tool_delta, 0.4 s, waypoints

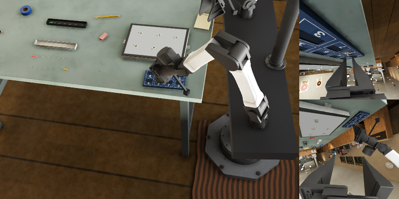R 138 1189 1180, -81 31 -50, 40 -34 -85, 75. L -83 1356 971, -62 68 40, -55 -1 -83, 15. Camera 2184, -8 84 54, 100 9 0

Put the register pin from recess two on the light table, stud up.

R500500500 L498500501500499500501
